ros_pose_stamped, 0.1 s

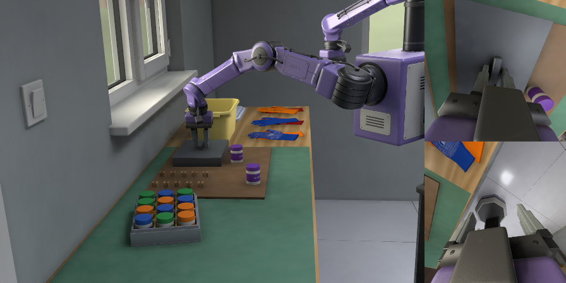R 513 -152 241, 0 0 -100, 0 -100 0, 94. L 666 369 60, 12 -11 -99, -68 -74 0, 30. Base. Camera -914 1364 604, 80 -53 -28, -56 -83 -5
right_pose: {position: {x: 0.5127, y: -0.1515, z: 0.2409}, orientation: {x: -1.000, y: 0.000, z: 0.000, w: 0.000}}
right_gripper: {position: 0.0940}
left_pose: {position: {x: 0.6660, y: 0.3688, z: 0.0602}, orientation: {x: 0.929, y: -0.363, z: 0.075, w: 0.028}}
left_gripper: {position: 0.0302}
base: {forward: 0.0000, left: 0.0000, turn_left: 0.000}

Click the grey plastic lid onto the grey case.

left_pose: {position: {x: 0.6661, y: 0.3690, z: 0.0592}, orientation: {x: 0.929, y: -0.363, z: 0.075, w: 0.028}}
left_gripper: {position: 0.0002}
base: {forward: -0.0001, left: -0.0001, turn_left: 0.000}
